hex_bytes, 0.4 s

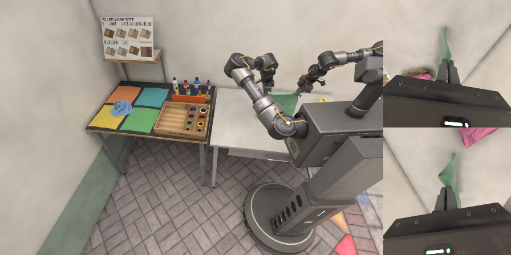R 678 826 1023, -13 96 23, -9 22 -97, 4. L 470 825 1033, 23 96 18, 11 -21 97, 4. Base. Camera 1855, -4 74 67, 100 6 0

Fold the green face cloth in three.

74C93866D8037AC8D0FBB84177766B8027F6849F8A800800800
